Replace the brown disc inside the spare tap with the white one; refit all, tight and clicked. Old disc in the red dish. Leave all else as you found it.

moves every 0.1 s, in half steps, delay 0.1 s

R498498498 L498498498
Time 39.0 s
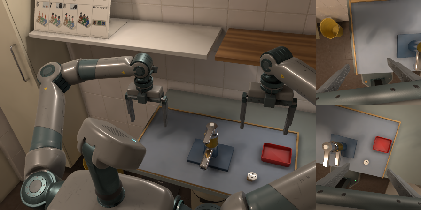C538 R574678435500600500596500471128e610625359 L474697474500600500596500471128e390641481

R490498504 L484498494
R476500512500502500500 L464498486
R452500526 L434498476
R426502542500504500500e468466560 L408498468
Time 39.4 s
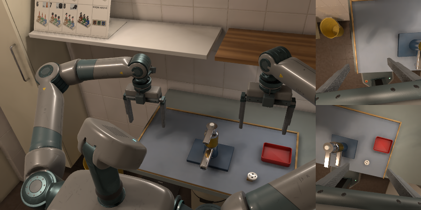C538 R573679436500600500596500470128e609625360 L471697473500600500596500471128e388642481

R406502554500504500500e456456576 L388498460
R394504562500506500460e446454588 L376500456
R390508566502506500460e440458594 L374500454
R390510566502506500463e436462596 L376500454
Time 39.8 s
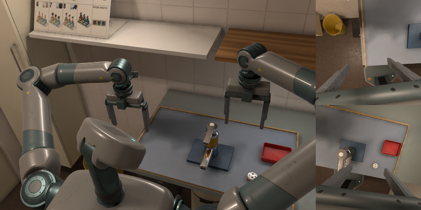C538 R556680446500600499595500467088e600616374 L450697466500600501596500471128e367643476

R396510562502506500500e436468592 L386498456
R406512556502506500500e440476584 L398498460
R424512546e450484568 L420498468
R444514534500504502500e462492552 L442498476
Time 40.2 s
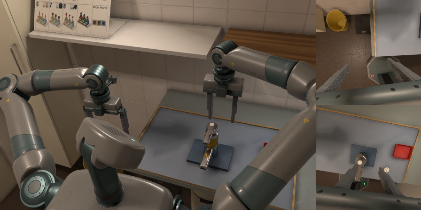C538 R541681456501600500593499464070e592612385 L434697460500600500596500471128e353645471

R464510520 L466498486
hold
L496498496
R500500498
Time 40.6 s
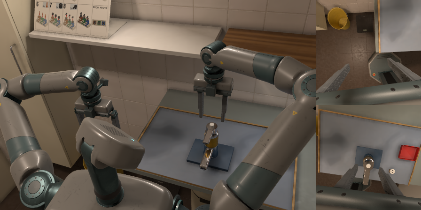C538 R535683459500600499593500463070e587610392 L428697458500600500596500471128e346646467

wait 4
R500498496 L500498496
R500496496
L500496496
hold
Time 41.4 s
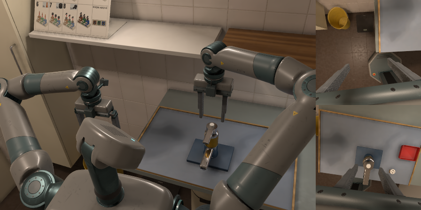C538 R535683459500600500593500463070e587611392 L428697458500600500596500471128e346646467

hold
hold
R502516496502502500492
R502536496
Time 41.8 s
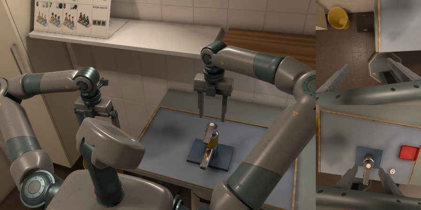C538 R535683459500600500593500463068e587610392 L428697458500600500596500471128e346646467

R502562496
R500572498e508526520
R500568498
R500550498
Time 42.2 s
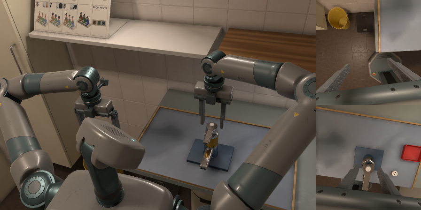C538 R535693459500600500593500462062e589614394 L428697458500600500596500471128e346646467

R500528496
hold
R500502498
hold
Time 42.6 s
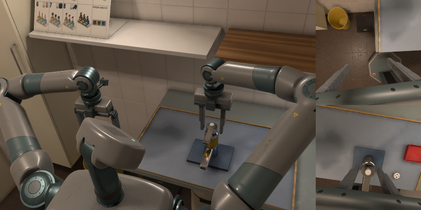C538 R535698459500600500593500462062e590616395 L428697458500600500596500471128e346646467

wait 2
R500498498500502500460
R500498498500502500460
R500498498500500500460
R500498498500500500490
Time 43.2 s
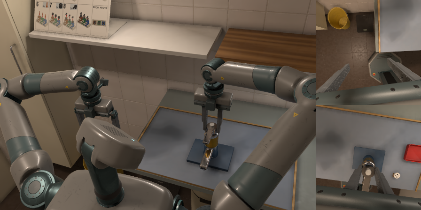C538 R535698459500600500592500462041e590616395 L428697458500600500596500471128e346646467

R500498498500500500490
R500492498500500500490
R500486498
R500476498
R496462498
R482448502 L498498496
R460456506e464474518
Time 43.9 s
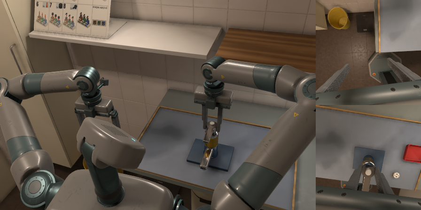C538 R535696459500600500593500462041e590615394 L429697458500600500596500471128e346646467

R428484518e444476544
R398516526e428482568
R382548530e420496586
R378566530e418508592
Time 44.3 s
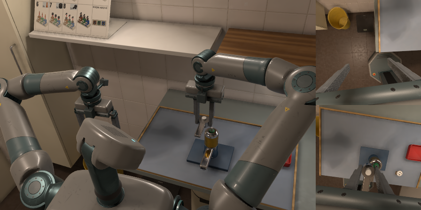C538 R523693462500600500592500462041e578611403 L428697458500600500596500471128e346646467

R382578528e416518592
R386584526e416526590
R390588526e414532586
R394592526
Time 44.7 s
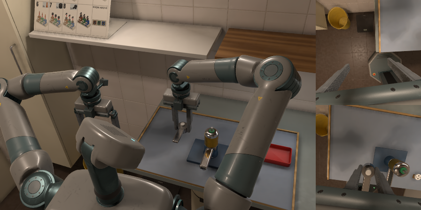C538 R505704467501600500592499462041e567612415 L428697458500600500596500471128e346646467

R396596526
R402596524
R420592518e422550566
R440584512
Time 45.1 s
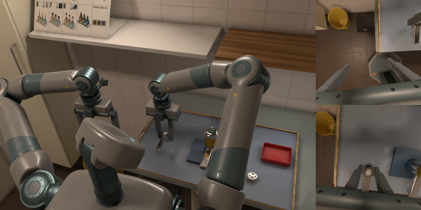C538 R487720472501600500593499462041e553619428 L428697458500600500596500471128e346646467

R466568506
R484550502
R498528500
hold
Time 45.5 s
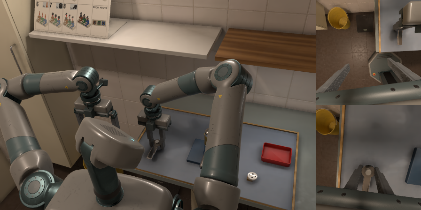C538 R479734474500600500592500462041e544626436 L428697458500600500596500471128e346646467

hold
hold
hold
R502502498500500500513
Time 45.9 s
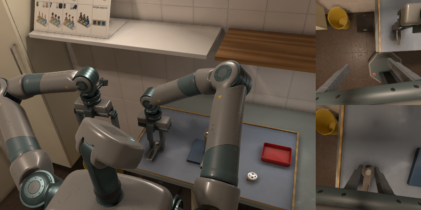C538 R479734474500600500593500462041e545627436 L428697458500600500596500471128e346646467

hold
hold
hold
R500490496500508500520
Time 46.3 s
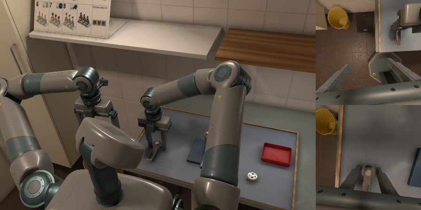C538 R479735474500600500592500462054e544627436 L428697458500600500596500471128e346646467

R500480496500524500500
R504462496500546500500
R510444496502568500500e490448472
R524428492502584500500e498434460
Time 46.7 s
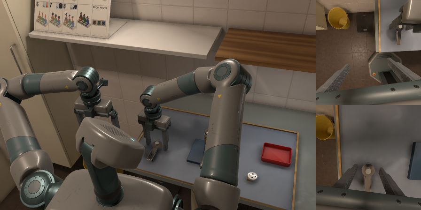C538 R480731474500600500585500448074e544625435 L428697458500600500596500471128e346646467

R540418486500594500500e508426448
R556416482500596500500e522428440
R570420480500596500500e528430434
R576426478500596500500e532436432
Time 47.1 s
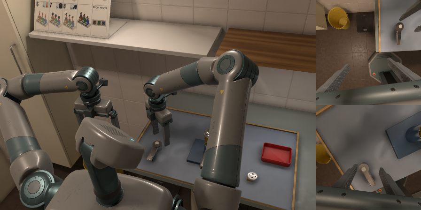C538 R488717472500600501540500409074e546609424 L428697458500600500596500471128e346646467

R582432476500596500500e536442430
R584436474500596500500e552462436
R588440474500596500500e572482442
R592444474500596500500e586500448
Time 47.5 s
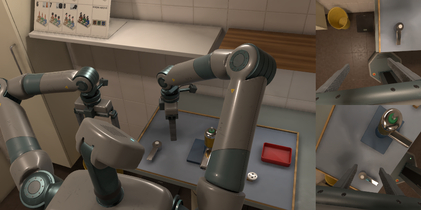C538 R501706468500600501485501401074e555601412 L428697458500600500596500471128e346646467

R594448474500596500500e590510448
R594452474500598500500e588516448
R594454472500598500500e584516446
R596458472500596500500e582520446
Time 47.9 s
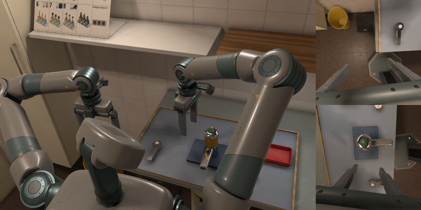C538 R515698465500600501440501420074e566602405 L428697458500600500596500471128e346646467

R600464470500596500500e582526446
R590488474500596500500e572532458
R572522480500596500500e562542478
R546554486498596500500e544544502
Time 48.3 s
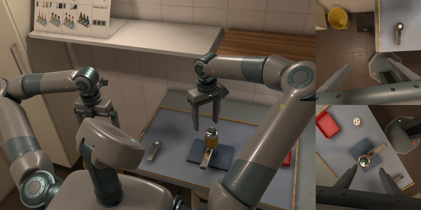C538 R532695460500600501404500471074e583607394 L428697457500600500596500471128e346646467

R522574492498596500500e532548520
R508576496500598500500e524550528
R500570498500598500500e514542528
R500554498500588500500e510534522
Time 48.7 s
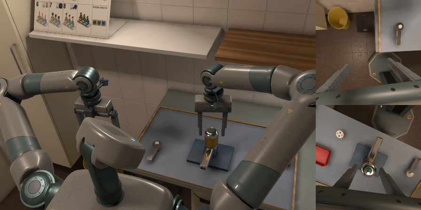C538 R535706459500600500402500519074e587613396 L428697458500600500596500471128e346646467

R500538498500574500500e510532520
R500524498502550500500e508524514
R500512496502528500500e506516510
hold
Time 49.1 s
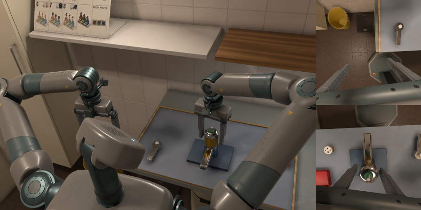C538 R535712459500600500418500557074e589618399 L428697458500600500596500471128e346646467

hold
hold
R500498498500500500500
R500498498500500500460
R500498498500500500460
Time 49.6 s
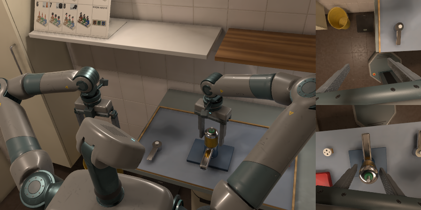C538 R535713459500600500419500559074e590619399 L428697458500600500596500471128e346646467

R500498498500500500460
R500498498500500500490
R500498498500492500490
R500498498500454500490
R500498498500410500500
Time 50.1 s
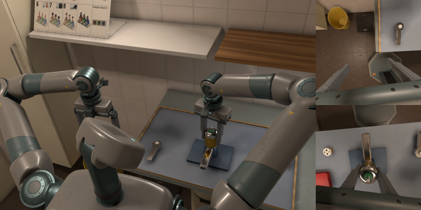C538 R535713459500600500418500557053e590619399 L428697458500600500596500471128e346646467

R500498498500374500500e520540510
R500498498500360500500
R500498498500358500500 L500498498
R500498498500358500500e516540512
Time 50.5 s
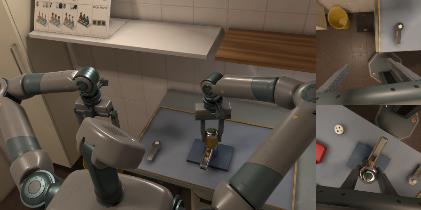C538 R535713459500600500400500492053e593624400 L428697458500600500596500471128e346646467

R500498498500358498500
R500498498500358498500
R500498498500358498500e510532510
R500498498500358498500
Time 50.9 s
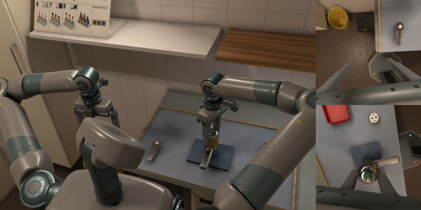C538 R535713459500600500438500422053e596631401 L428697458500600500596500471128e346646467

R500498498500358498500
R502498498500358498500e508532510
R502498498500358498500
R500498498502358498500e506526508
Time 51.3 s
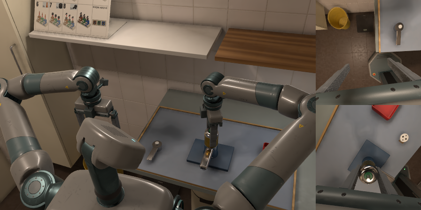C538 R535712459500600500515500401053e598636402 L428697458500600500596500471128e346646467

R500498498502358500500
R500498500502358500500
R500498500502358500500e506526508
R500498500502358500500
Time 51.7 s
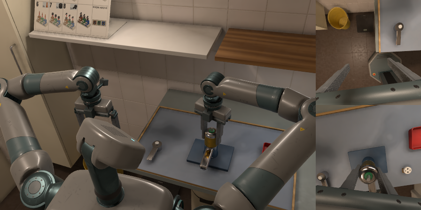C538 R535712459500600499583500444053e599641403 L428697458500600500596500471128e346646467

R500498500502358500500
R500498500502364500500e504524506
R500498500502400500500
R500498500502442500514
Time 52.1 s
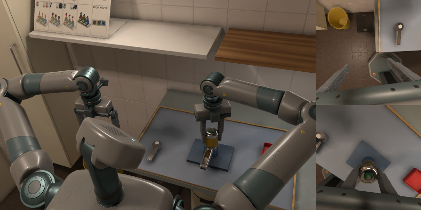C538 R535712459500600499596500527053e600646405 L428697458500600500596500471128e346646467

R500498500502476500500
hold
hold
R500498496500508500500
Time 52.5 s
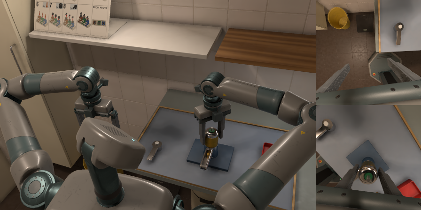C538 R535712459500600500593500537067e600646405 L428697458500600500596500471128e346646467

R500498496500546500500
R500498496500592500500e496486498
R500498498500626500500
R500498498500640500500e494474496
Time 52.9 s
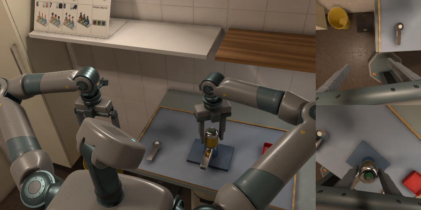C538 R535712459500600500600500507067e600646404 L428697458500600500596500471128e346646467

R500498500500642502500
R500500498500644500500e492472496
R498498498502644500500
R498498498500644500500
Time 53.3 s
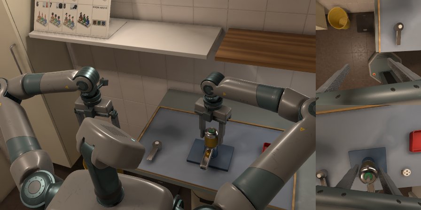C538 R535713459500600500565499424067e598640403 L428697458500600500596500471128e346646467

R498498498502644500500e490472496
R500498498500644500500
R502498498500644500500e488466494
R500498498500644502500
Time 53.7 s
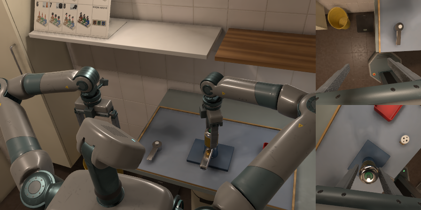C538 R535712459500600499488500401067e597635402 L428697458500600500596500471128e346646467

R500498498502644500500
R500498498502644500500e486466494
R500498498502644500500
R500498498500644500500
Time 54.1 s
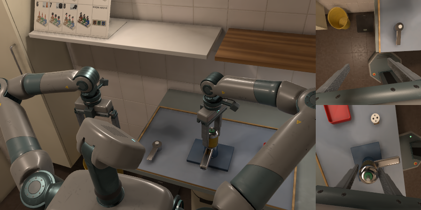C538 R535712459500600500425500434067e595631401 L428697458500600500596500471128e346646467

R500498498500644500500e480464496
R500498498500644500500
R500498498500644500500e476458494
R500498498502644500500
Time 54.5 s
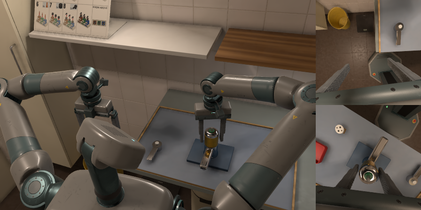C538 R535712459500600500401500512067e592625400 L428697458500600500596500471128e346646467

R500498498502644500500
R500498498500644500500e470456496
R500498498500644500500
R500496498500636500500
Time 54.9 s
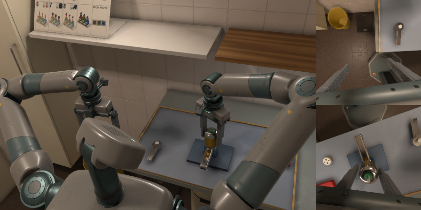C538 R535712459500600500442500582067e588618399 L428697458500600500596500471128e346646467

R500498498500598500500
hold
R500498498500518500500
hold
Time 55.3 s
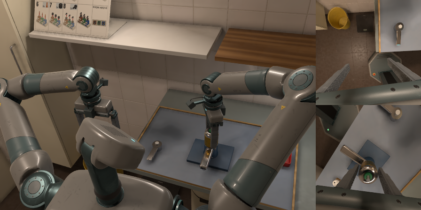C538 R535712459500600500491500600067e584612398 L428697458500600500596500471128e346646467

hold
hold
R500498498500498500460
R500500498500500500460
R500500500502500500460
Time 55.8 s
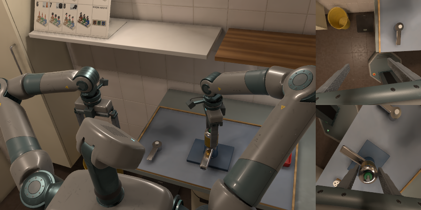C538 R535712459500600500492500600053e584611398 L428697458500600500596500471128e346646467

R500500498502500500490
R500500498500474500490e518524506
R500500498500430500490
R500498498500390500500
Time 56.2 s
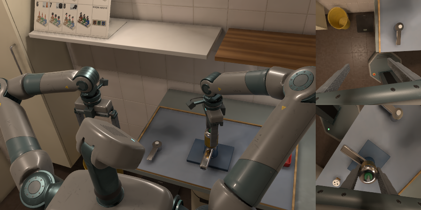C538 R535712459500600500485500599054e584612398 L428697458500600500596500471128e346646467

R500498498500366500500
R500498500500358500500
R500498500500358500500
R500498500500358500500
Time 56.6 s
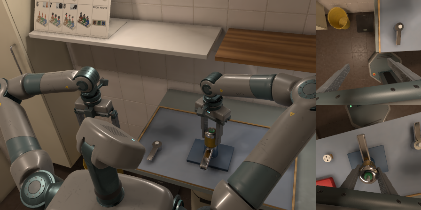C538 R535712459500600500422500562054e590620399 L428697458500600500596500471128e346646467

R500498500500358500500e520544510
R500498500500356500500
R500498500500356500500e514534508
R500498500500356500500
